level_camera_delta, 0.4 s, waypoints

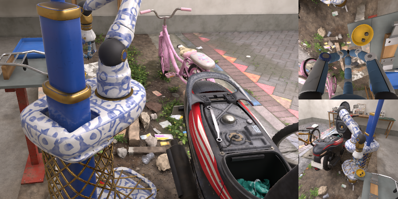R -310 576 1498, -2 100 7, -84 -5 53, 7, tips 0 -12 146, 10 6 146, -10 5 146. Base. Camera 705, 1 49 87, 100 -3 0

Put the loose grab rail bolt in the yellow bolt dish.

R460552496491507498493t500510495i488494493m511492493 B500500500
